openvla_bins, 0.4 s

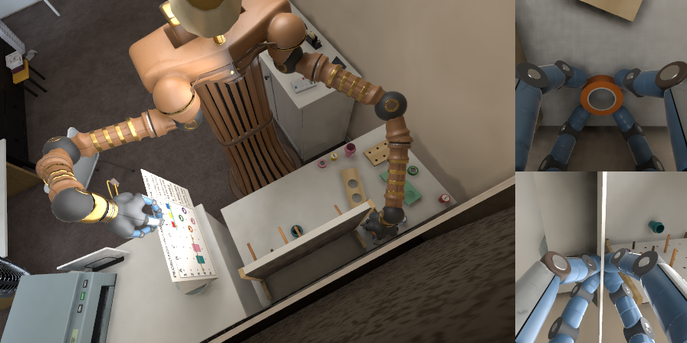R -336 161 868, 35 29 89, 89 18 -41, 3, tips 0 -11 178, 12 0 178, 1 12 179, -11 0 178. L 579 289 1277, 17 43 89, 33 -87 36, 48, tips 0 34 179, 36 0 179, 0 -33 179, -35 0 179. Base. Camera 2141, -17 -40 -90

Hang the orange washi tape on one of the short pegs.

128 128 128 128 128 128 0 128 128 128 128 128 128 128 128 128 128 128 128 128 128 128 128 128 128 41 128 125 127 123 128 126 128 133 126 133 128 126 128 128 128
